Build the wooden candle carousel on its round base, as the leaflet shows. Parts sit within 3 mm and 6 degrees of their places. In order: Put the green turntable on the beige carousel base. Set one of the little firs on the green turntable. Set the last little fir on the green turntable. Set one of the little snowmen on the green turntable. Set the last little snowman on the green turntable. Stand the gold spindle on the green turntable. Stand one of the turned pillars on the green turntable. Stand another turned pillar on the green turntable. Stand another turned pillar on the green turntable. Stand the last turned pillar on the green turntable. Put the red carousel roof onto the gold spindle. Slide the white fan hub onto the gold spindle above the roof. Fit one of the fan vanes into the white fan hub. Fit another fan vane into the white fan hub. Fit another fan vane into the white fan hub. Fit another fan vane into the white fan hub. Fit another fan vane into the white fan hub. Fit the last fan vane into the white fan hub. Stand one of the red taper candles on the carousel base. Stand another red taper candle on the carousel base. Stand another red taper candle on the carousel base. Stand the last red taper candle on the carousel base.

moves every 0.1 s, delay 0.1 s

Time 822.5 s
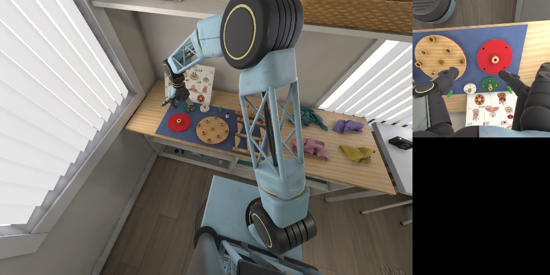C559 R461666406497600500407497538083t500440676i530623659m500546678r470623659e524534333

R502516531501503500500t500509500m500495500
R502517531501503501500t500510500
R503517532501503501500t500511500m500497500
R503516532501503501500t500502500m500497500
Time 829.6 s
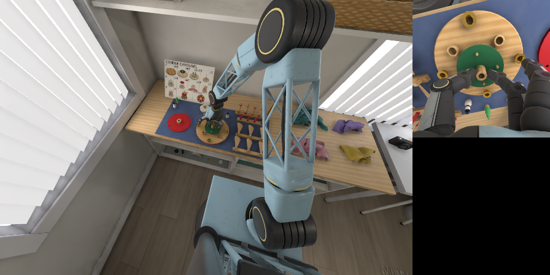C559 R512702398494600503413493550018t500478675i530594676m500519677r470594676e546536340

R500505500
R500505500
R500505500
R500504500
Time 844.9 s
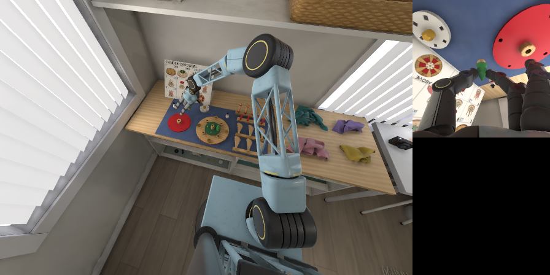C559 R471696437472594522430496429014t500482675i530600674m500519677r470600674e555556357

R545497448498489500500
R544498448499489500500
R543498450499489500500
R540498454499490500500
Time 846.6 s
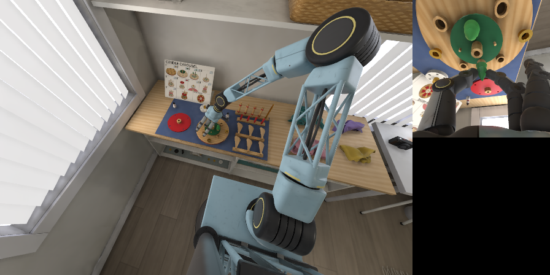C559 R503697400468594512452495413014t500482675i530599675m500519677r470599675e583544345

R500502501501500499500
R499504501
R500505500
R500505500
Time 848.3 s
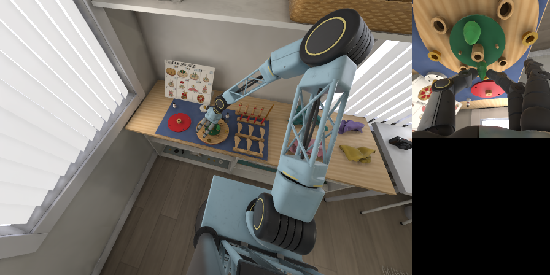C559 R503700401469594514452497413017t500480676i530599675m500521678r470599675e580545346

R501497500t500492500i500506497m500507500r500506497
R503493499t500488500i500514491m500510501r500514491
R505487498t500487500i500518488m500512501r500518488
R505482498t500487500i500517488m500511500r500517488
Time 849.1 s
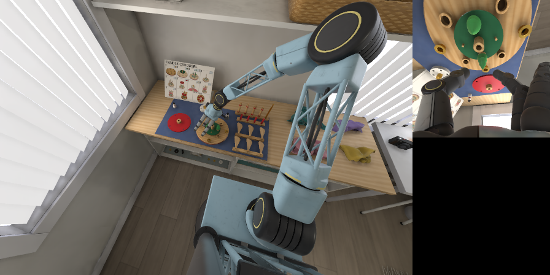C559 R499692404469594514450497414051t500462676i530620661m500537678r470620661e578542344

R451497532499505500500
R449499535500505501500
R449501538500505501500i500503497r500503497
R450501539501505500500i500503497r500503497
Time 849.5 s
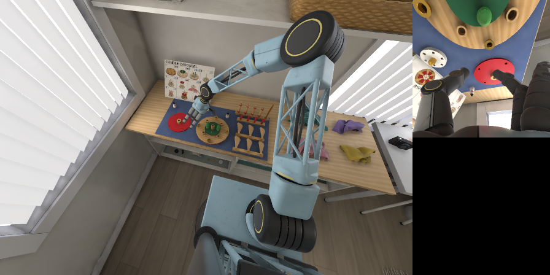C559 R478691418469594515444495417052t500462676i530619662m500537678r470618662e563551353

R452503541501505500500i500503497r500506494
R453504542501506500500i500503497
R455505543501506501500
R455505543501505501500i500505496
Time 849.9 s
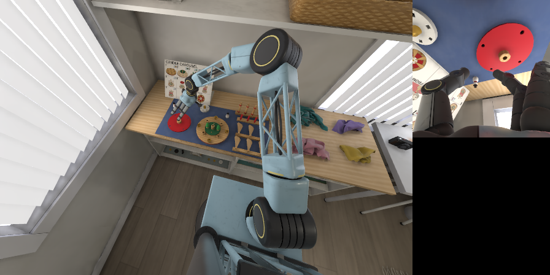C559 R457693435471594517438495422052t500462676i530616665m500537678r470618662e546564361

R456505543501505500500i500506495
R457506541501505500500
R465508533501504501500i500505496
R476510524501503501500i500505496
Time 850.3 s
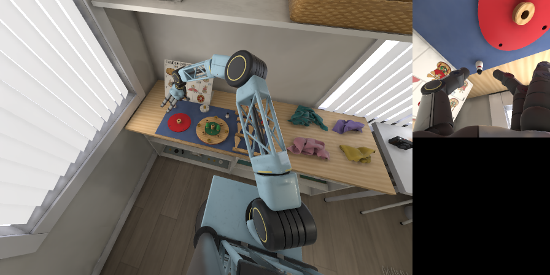C559 R438695453472594518432494427052t500462676i530619662m500537678r470619662e529583366

R488510513i500505496
R495510505i500503497
R500506501
hold
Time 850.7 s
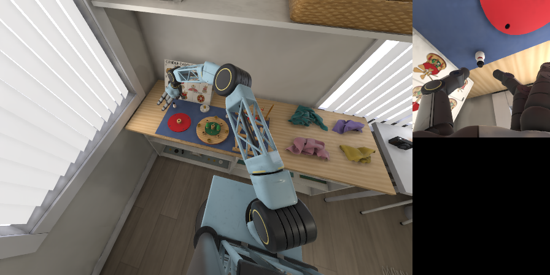C559 R433700458471594519431494428052t500462676i530623658m500537678r470619662e525589367

hold
hold
hold
hold
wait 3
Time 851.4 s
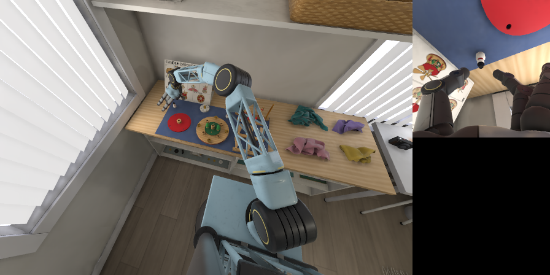C559 R433700458471594520431494428052t500462676i530624657m500537678r470619662e525589367

R500513500t500503500m500497500
R500526500t500505500m500495500
R500530500t500505500m500495500
R501521500t500505500m500495500
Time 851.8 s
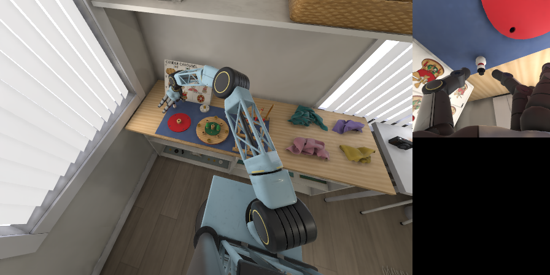C559 R433709458471594519431494428044t500465676i530624657m500533678r470619662e524594368

R501510499501501500500t500505500m500495500
Rt500505500m500495500
R500500500500500500500t500505500m500495500
R500499500t500505500m500495500
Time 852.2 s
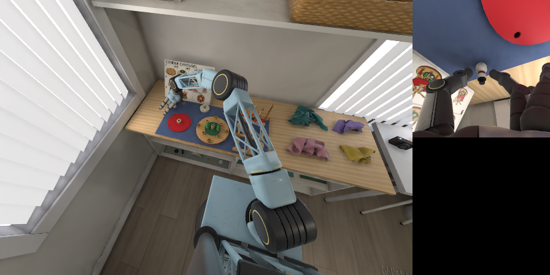C559 R433711458472594520431494428033t500471676i530624657m500527678r470619662e524595368

Rt500505500m500495500
Rt500505500m500495500
Rt500505500m500495500
Rt500505500m500495500
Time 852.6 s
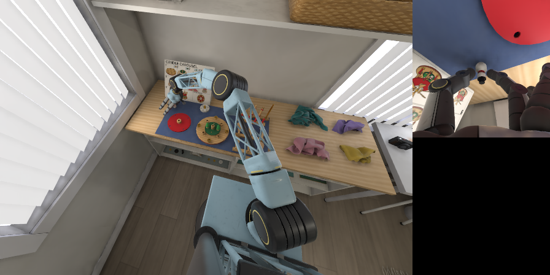C559 R433711458471594520431494428021t500476676i530624657m500521678r470619662e523595368

Rt500505500m500495500
Rt500505500m500495500
Rt500501500m500499500
R501499499t500503498i500499501m500493497r500505496
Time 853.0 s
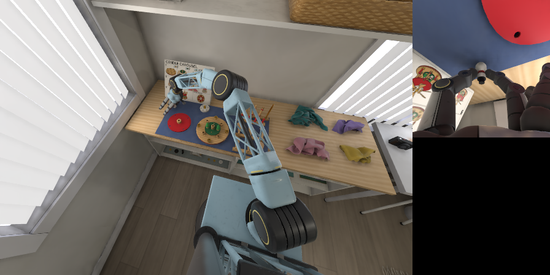C559 R433711458471594520431494428014t500480676i530624657m500518679r470619662e524595368

R502495497500501500500t500508497i500493506m500487495r500501499
R505490493500502500500t500511495m500482492r500496503
R513486482500506500500t500511496i500492506m500484493r500493506
R523485470500511500500t500511496i500492506m500484493r500494504
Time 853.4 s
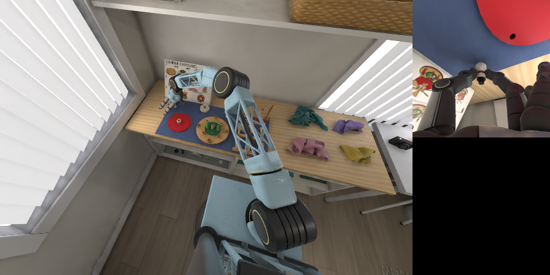C559 R436708454472594521428494431011t500481675i530617663m500516677r470614666e526587366

R528485462500514500500i500492506r500496503e509443481
R530485459500515500500i500492505r500496503
R532486458499515499500i500492505r500495503
R533485456499516499500i500492505r500498501
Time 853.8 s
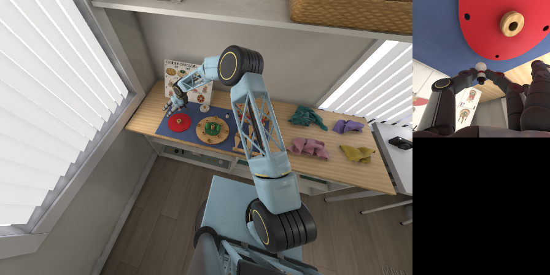C559 R449702437477593528414494449011t500481675i530607670m500516677r470608670e527562356

R534485454499517499500i500492505r500499500
R536485452499518499500i500492504r500497502
R539485451499519499500i500495502r500495503
R542485452499519499500
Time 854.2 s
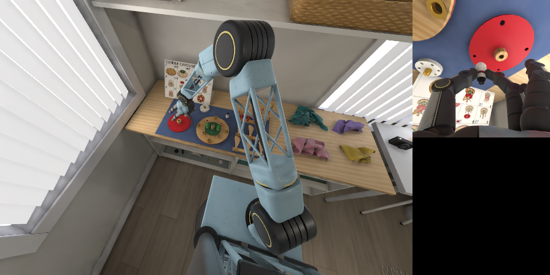C559 R465695417485593533404494474011t500481675i530598675m500516677r470605672e520541338

R545486454499519499500i500497501r500498501
R549489457499519499500r500498501
R552492461499518498500
R555496465499518498500
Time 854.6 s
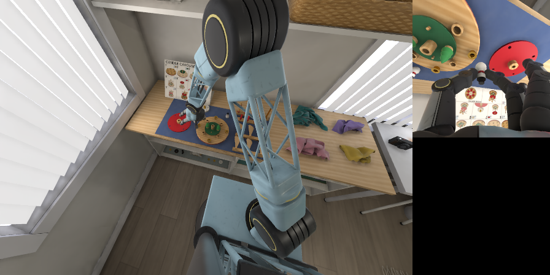C559 R487690399494593535400493501011t500481675i530595676m500516677r470602674e515527319

R554502470499517499500
R547511477500514499500r500498501
R536518484500510499500
R519521491499506498500
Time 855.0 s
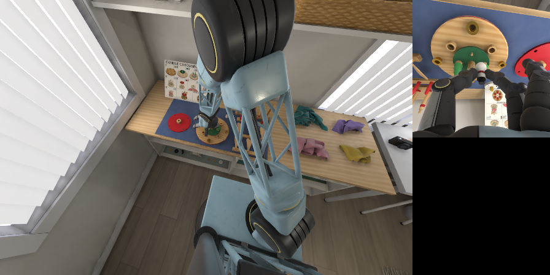C559 R507694388501593536403493522011t500481675i530595676m500516677r470600674e510525313

R508518497
R502512500
R500506500
hold
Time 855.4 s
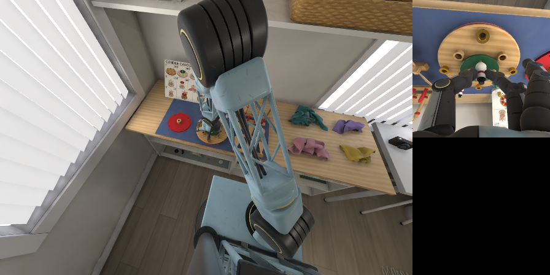C559 R509700387503594535403494524011t500481675i530595676m500516677r470600675e505529316

hold
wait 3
R500500501
R500501501501500499500
R500503501
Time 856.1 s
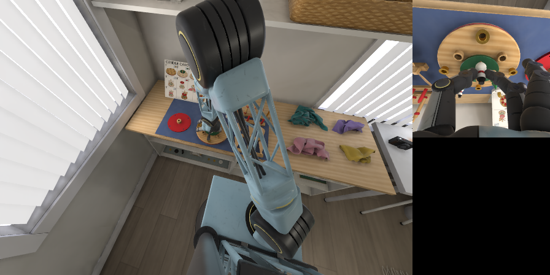C559 R509700388504594535403495524011t500481675i530595676m500516677r470600675e504530315

R500504500
R501504500
R500504500
R500505500
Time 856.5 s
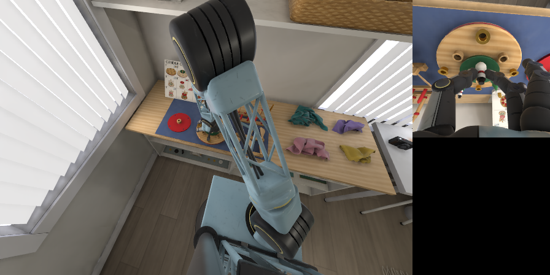C559 R509702388504593535403495524011t500481675i530595676m500516677r470600675e502532316

R500505500
hold
hold
hold
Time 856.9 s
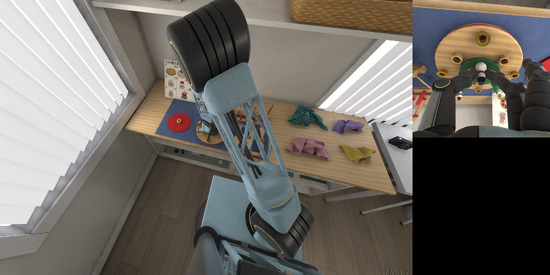C559 R509703388504593535403495524011t500481675i530595676m500516677r470600675e501533317

R501499500t500510496m500485494r500499500
Rt500504499m500493498
R500499500t500499500m500500501r500501500
Rm500501500
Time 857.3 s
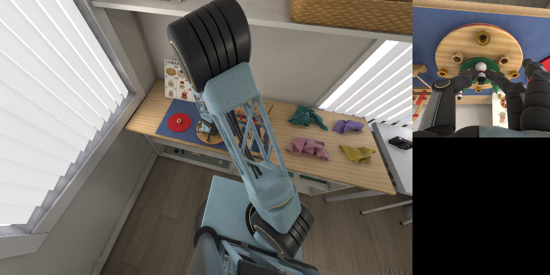C559 R509703388504593535403495524013t500480676i530595676m500517678r470599675e501533317

hold
R500499500t500499500m500500499r500499500
R500496499t500498499m500501499
R500493497t500494500i500505497m500506500r500504497
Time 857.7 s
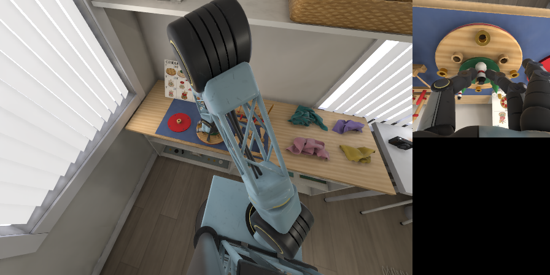C559 R509702388504593535403495524016t500479675i530595676m500518678r470599675e501532316

R500485494t500489500i500515492m500511500r500515491
R501479493t500488500i500517490m500512500r500516490
R505476499498501501500t500488500i500520487m500512500r500515490
R511478507497503501500t500491500i500515489m500509500r500511492
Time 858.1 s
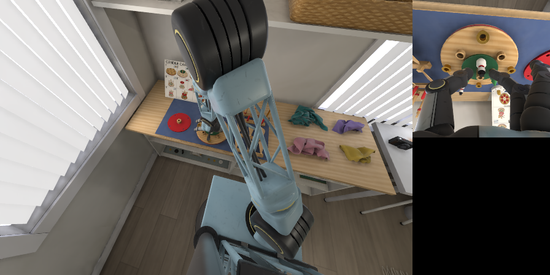C559 R510694386504594535403495524040t500467675i530613666m500531678r470616665e509525312

R515484515496504501500i500511492r500508493
R515490517496503502500r500505495e539495515
R516493519495503502500i500502498r500504496e534499516
R516494519495504502500
